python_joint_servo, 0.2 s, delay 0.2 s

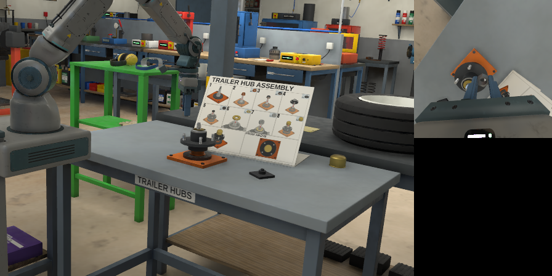R joints 49 32 29 103 -20 50 -149, 507 -228 983, 0 0 -100, 66 75 0, 23. Torso joints 554. Base. Camera -862 -1286 1290, 80 56 -22, 59 -81 6
arm.servo_j([0.855, 0.566, 0.508, 1.803, -0.356, 0.864, -2.599])
arm.gripper.move(0.023)
torso.move(0.554)
base.move(0.000, 0.000, 0.000)

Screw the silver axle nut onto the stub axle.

arm.servo_j([0.963, 0.633, 0.541, 1.703, -0.395, 0.915, -2.874])
arm.gripper.move(0.000)
